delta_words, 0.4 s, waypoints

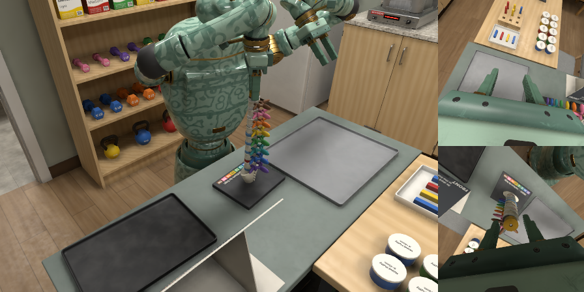R 94 406 830, 1 100 0, -4 0 100, 50. L 338 369 980, 51 73 -46, -67 0 -74, 53. Base. Camera 1503, -1 58 81, 100 1 0

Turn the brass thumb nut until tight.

R up 6 tipaway 0 L right 0 tipaway 0 B500500500
